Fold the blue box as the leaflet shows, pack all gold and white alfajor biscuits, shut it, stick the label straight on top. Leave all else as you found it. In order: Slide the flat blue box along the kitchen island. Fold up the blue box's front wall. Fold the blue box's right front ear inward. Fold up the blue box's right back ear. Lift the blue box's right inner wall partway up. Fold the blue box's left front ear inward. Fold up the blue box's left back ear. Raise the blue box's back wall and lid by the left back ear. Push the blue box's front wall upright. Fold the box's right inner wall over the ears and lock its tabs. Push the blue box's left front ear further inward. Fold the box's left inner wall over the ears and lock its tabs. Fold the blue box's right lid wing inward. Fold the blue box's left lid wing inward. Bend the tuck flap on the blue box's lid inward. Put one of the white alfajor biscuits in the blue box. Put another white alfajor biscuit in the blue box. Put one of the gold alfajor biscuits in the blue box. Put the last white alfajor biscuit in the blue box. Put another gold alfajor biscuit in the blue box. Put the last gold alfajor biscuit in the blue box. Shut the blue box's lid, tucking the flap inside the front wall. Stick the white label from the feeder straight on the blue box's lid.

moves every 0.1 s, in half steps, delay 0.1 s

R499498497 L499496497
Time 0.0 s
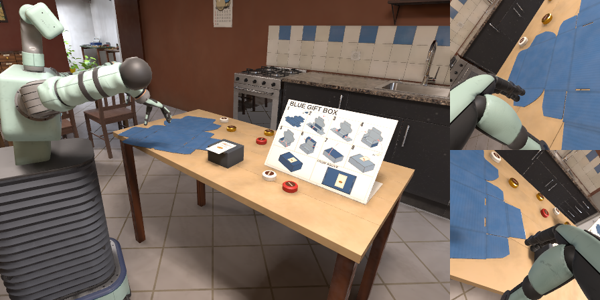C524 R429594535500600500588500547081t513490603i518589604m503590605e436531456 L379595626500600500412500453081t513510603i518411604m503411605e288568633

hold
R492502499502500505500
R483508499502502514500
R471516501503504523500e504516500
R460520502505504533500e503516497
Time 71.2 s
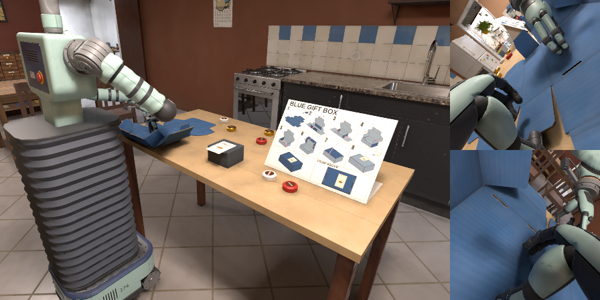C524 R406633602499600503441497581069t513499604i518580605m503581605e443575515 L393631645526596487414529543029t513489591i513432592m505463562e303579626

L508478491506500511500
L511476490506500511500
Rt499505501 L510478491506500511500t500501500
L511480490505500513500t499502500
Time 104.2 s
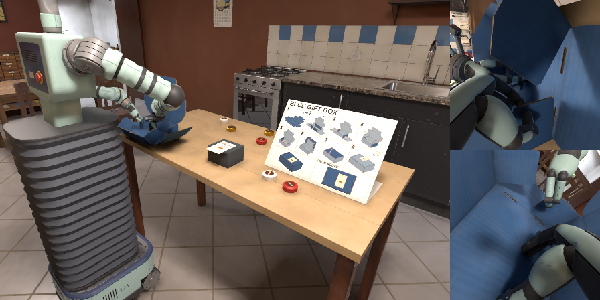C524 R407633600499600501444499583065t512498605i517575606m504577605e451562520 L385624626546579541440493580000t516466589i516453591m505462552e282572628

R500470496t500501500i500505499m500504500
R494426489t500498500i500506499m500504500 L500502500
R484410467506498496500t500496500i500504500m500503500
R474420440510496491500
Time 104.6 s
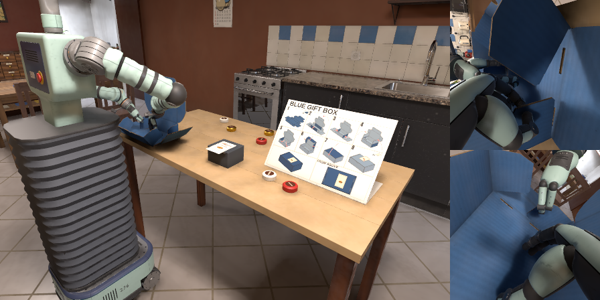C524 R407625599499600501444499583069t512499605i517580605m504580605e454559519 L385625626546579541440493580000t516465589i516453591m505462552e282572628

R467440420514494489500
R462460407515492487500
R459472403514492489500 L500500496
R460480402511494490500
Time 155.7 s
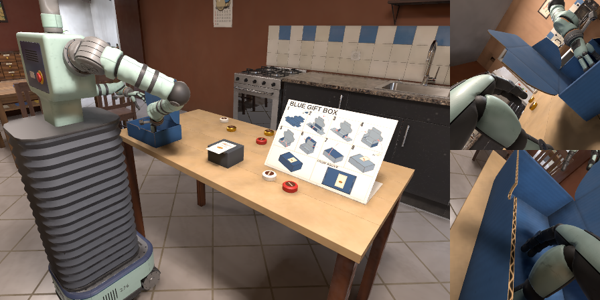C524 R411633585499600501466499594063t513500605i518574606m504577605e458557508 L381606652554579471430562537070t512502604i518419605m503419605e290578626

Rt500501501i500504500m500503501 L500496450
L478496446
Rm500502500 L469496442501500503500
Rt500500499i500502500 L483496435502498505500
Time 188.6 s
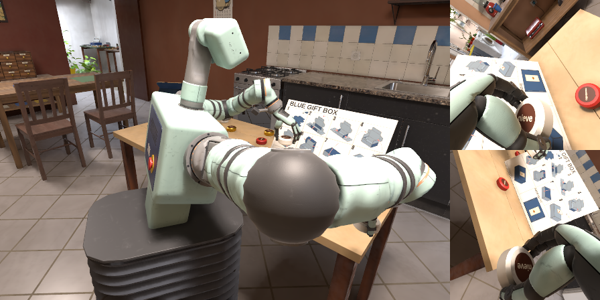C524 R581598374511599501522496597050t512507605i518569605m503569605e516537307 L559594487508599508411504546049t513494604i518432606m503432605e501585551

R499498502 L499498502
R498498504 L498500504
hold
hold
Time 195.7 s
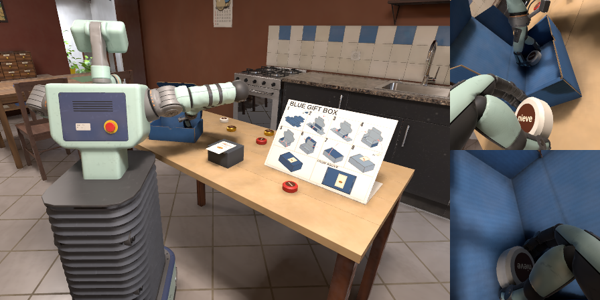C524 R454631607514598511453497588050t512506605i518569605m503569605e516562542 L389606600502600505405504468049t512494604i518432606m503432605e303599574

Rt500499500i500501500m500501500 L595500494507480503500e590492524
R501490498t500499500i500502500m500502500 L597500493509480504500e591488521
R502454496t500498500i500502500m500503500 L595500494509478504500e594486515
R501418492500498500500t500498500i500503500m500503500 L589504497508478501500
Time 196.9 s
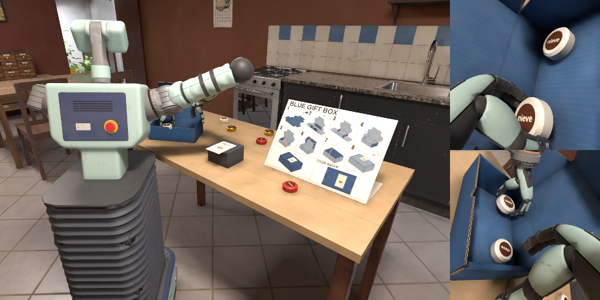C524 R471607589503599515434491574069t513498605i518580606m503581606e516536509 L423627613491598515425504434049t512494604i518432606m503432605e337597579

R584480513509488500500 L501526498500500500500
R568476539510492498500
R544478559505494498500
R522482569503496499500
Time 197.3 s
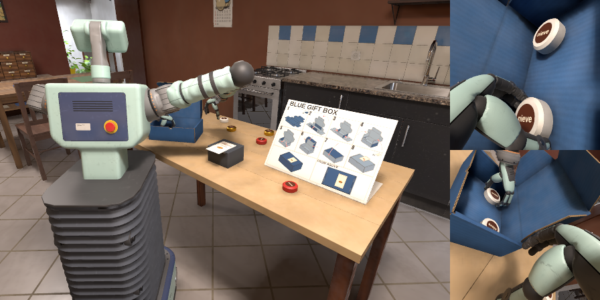C524 R488602594501598521428486568069t513498605i518580606m503581606e516538502 L423632612491598516425504434049t513494605i518432605m503432606e337600578

R507488544
hold
R499496497 L497498497
hold
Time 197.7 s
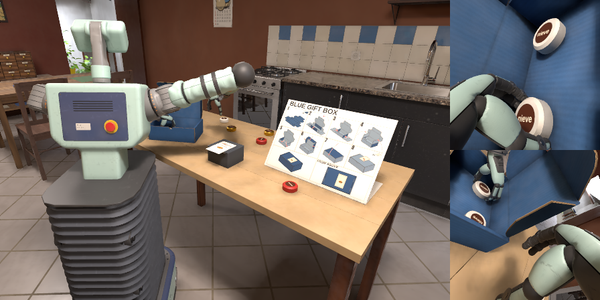C524 R489601602501598522427486567069t513498605i518580606m503581606e518540510 L423632612491598515425504434049t513494605i518432605m503433606e337600578

R495498498500500500500
R480498491490500509500
R466498483479500517500
R461496485478494521500
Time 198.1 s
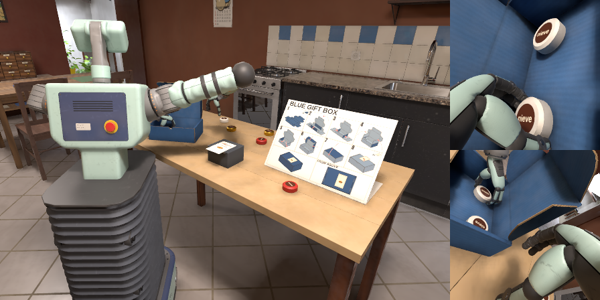C524 R487601601497599516427486567069t513498605i518580606m503581606e518540510 L423632612491598515425504434049t513494605i518432605m503432606e337600578

R463496490478488521500
R464496497480484520500
R463496499484482517500
R463500504502482510500
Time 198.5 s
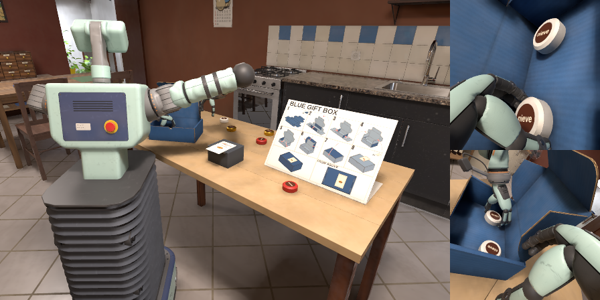C524 R478601599481598499423486562069t513498605i518580606m503581606e518541516 L423632612491598515425504434049t513494605i518432605m503432606e337600578

R464502508522484505500
R466504509526488501500
R468502512523494497500
R466498518514506489500
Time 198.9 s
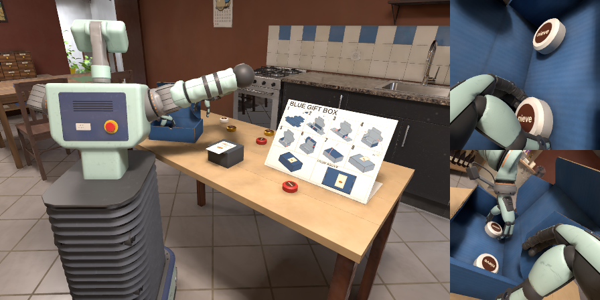C524 R471602601478597510418476551069t513498605i518580606m503580606e519542520 L423632612491598515425504434049t513494605i518432605m503432606e337600578

R466492522504516480500
R468490528499516482500m501502500
R474490534496514489500m501502500
R482492540492508499500m501502499e488496552
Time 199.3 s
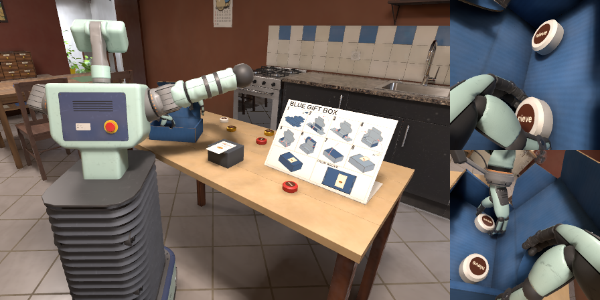C524 R464602607490599514421484559069t513498605i518580606m504580606e518542524 L423632613491598515425504434049t513494605i518432605m503432606e337600578

R489494535492500503500m500502499e488494547
R497494488501500498500
R504498436511500494500 Lt503482498i498511498m501506498
R522500431512494503500m499502500
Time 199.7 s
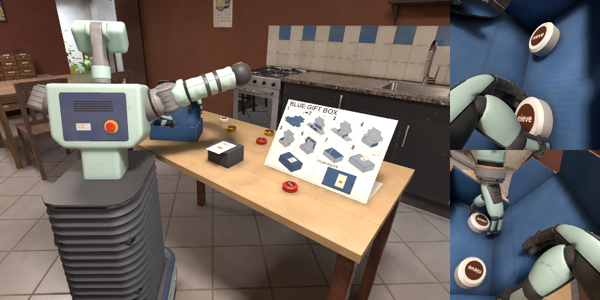C524 R463601608492599512422486560069t513498605i518580606m504581605e517542529 L423632613491598515425503434049t513494605i518432605m503432606e337601578

R538504449505488518500
R545500472490494517500
R546494485480506506500m499500500
R542492490486516496500m500499501
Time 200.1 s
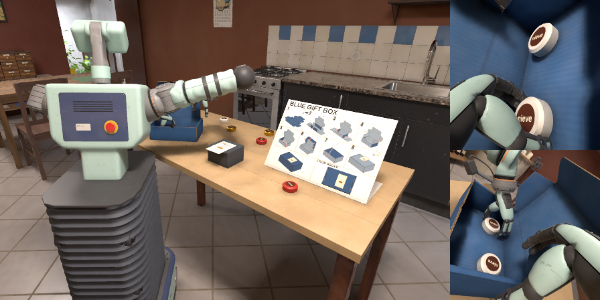C524 R472602599483598511421480558070t513498605i518580606m503582605e519543516 L423632612491598515425503434049t514494604i517432605m503433605e337601578

R540492494499524488500
R538492499504526482500m500499500
R533494504504522480500 Lt500482499i500511499m500505499
R520494504504514486500
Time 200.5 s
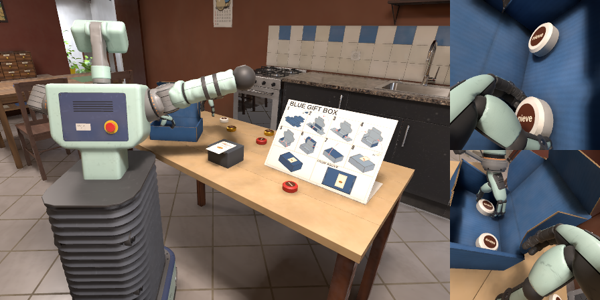C524 R481601599494599511431488571070t513498605i518580606m503581605e519542511 L423632612491598515425503434049t514494604i517432605m503433605e337601578

hold
hold
hold
R521510518501484498500t500497500i500503500m500502500 Lt500491500i500506500m501503500
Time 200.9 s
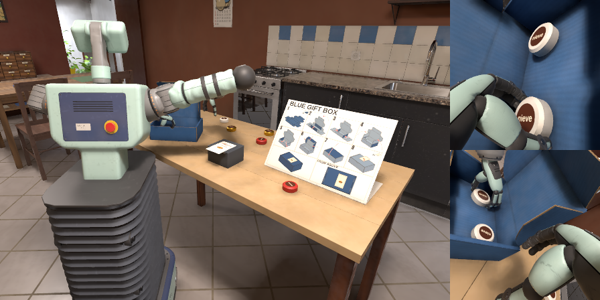C524 R483601599498599512433490574070t513498605i518580606m503581605e519542509 L423632612491598515425503434049t514494604i518432605m503433605e337601578

R542524538502470495500 Lt501500500i500500501m500501500
R550528546505468493500 Lt500501500i500499500m500499500
R547526542505470493500 L498496499t500502500i500499500m500498500
R536518531502476495500 L496480498500498500500t500501500i500498499m500497500
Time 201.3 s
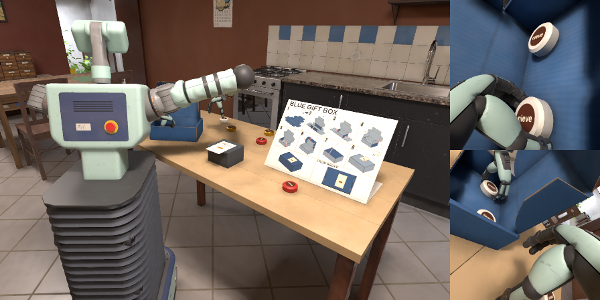C524 R492606608498599514419490558075t513495605i518583606m503583605e519543519 L423632613491598515425503434053t514497604i518431605m503432605e337601578

R524510519502484495500 L496464498500494500500t500502500i500497500m500497500
R520506515502486495500e502518529 L495456498500494500500t500507500i500490500m500490500
R517506516502486496500e503532532 L495456498500494500500t499509500i500488500m500487500
R521512518501486498500e505546528 L497456492t499506500
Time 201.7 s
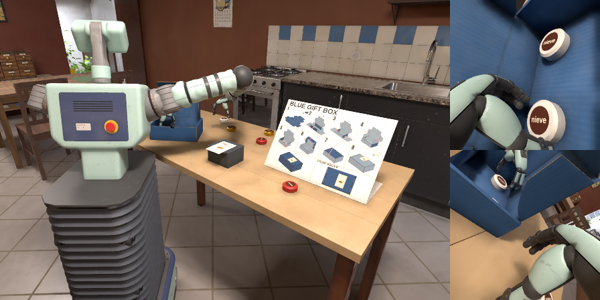C524 R498609613500599515412492546075t513495605i518583606m503583605e518545528 L422625613491598515428503431064t514501605i518424605m503425606e337598579

R534518528502480496500e501558542 L503444469499504497500t499502500
R547524538503472493500e493572560 L503434444497514497500e495468515
R549526543503468493500e482578575 L482440437495522498500t500499500e473468517
R546526540503470493500e472572579 L455450443493528497500
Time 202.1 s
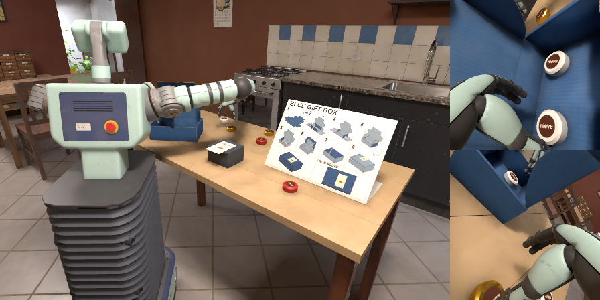C524 R507614621499599517404494529075t513495605i518583606m503583605e518557537 L423613604493599514424504436076t513505605i518417605m503417605e337593581

R524514524502482495500e476544555 L427468468491530496500
L404486490489528495500
L397494501491522496500
L398496508493516497500
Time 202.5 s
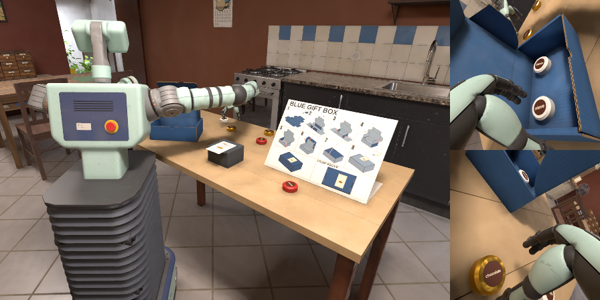C524 R512618626499598517402496518075t513495605i518583606m503583605e514567547 L406607599500600509412504453075t513504605i518417605m503417605e320593581

L401496522494500499500
L406496535497484501500e426500474
L413494543501474503500e441498476
L418494547503468503500
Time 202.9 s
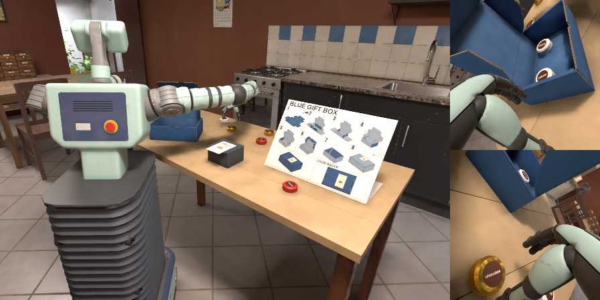C524 R512618625499598518402496518075t513495605i518583606m503583605e514566547 L385607604501600507414504449075t513504604i518417605m503417605e301594576

L422494549503464503500
L424494548503464503500
L424492548505464504500
L429492543505466504500
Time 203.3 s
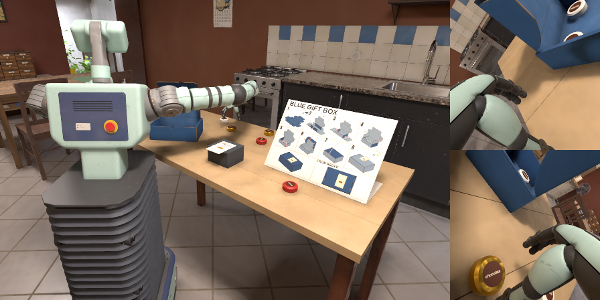C524 R512618625499598518402496518075t513495605i518583606m503583605e514566547 L368606615496600508430503428075t513504604i518417605m503417605e290591571

L456494525504478502500
L484496506
hold
hold
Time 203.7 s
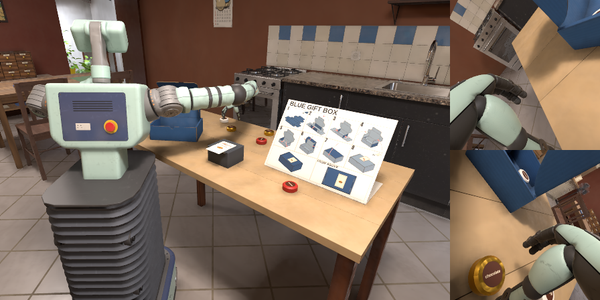C524 R512618625499598518402496518075t513495605i518583606m503583605e514566547 L360605620494599509440504420075t513504604i518417605m503417605e285589569

hold
L499498497
hold
L499498497
hold
L499498497
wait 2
R501530494t500504500i500496500m500495500
R504560491e496550505
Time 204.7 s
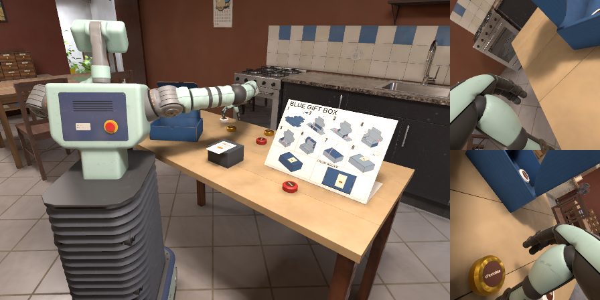C524 R512618626499598518402496518075t513495605i518583606m503583605e514566547 L360606620494599510440504420075t513504604i518417605m503417605e285589569

R503564493m500495500e493558506
R502552496t500503499i500497499m500495500e490544507
R497526497t500503500i500496500m500495500e492524508 L499496497
Rt500504500i500496500m500495500
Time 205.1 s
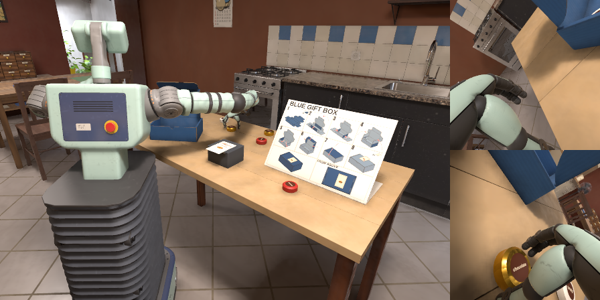C524 R513631625499598518402496518065t513500605i518578606m503577605e513576548 L360606620494599510440504420075t513504604i518417605m503417605e285589569

Rt500505500i500494500m500495500
Rm500495500
Rt500504500i500495500m500495500
Rt500504500i500495500m500498500
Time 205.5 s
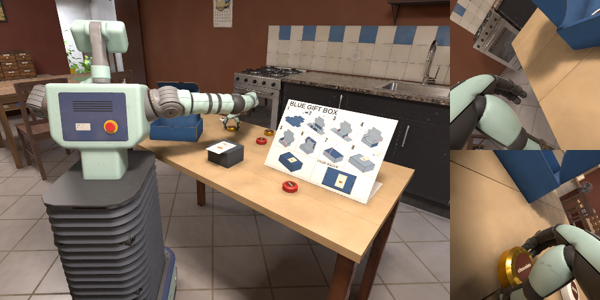C524 R513632624499598518402496518054t513505605i518572605m503571605e513577548 L360606620494599510440504420075t513504604i518417605m503417605e285589569

Rt499499500i500495500m500501500
R499496497t500504500i500498500m500499500
Rt500511500i499495500m500496500
Rt501518499i499491499m500494499
Rt501518499i499490499
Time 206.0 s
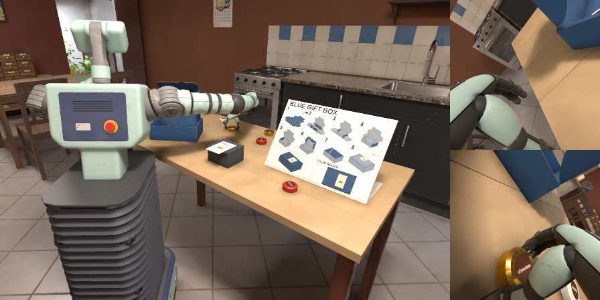C524 R513632624500598518402496518051t513506605i518570605m503569605e513577548 L360606620494599510440504420075t513504604i518417605m503417605e285589569

Rt501517498i500489499m501493499
Rt501517498
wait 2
R496476498
R495454496e502494496
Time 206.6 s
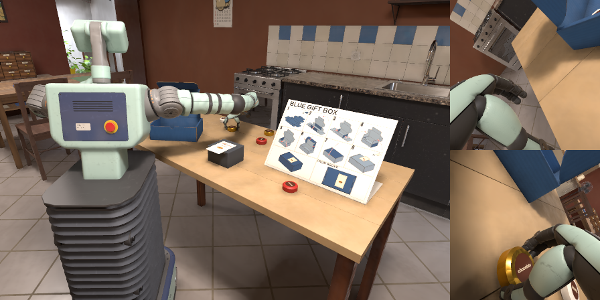C524 R513632625500598518402496518050t513507605i518569605m504569605e513577548 L360606620494599510440504420075t513504604i518417605m503417605e285589569

R489438486500504500500e512490479
R476430474497508501500e519484462
R458442455495514502500e526474437
R440460437494520504500
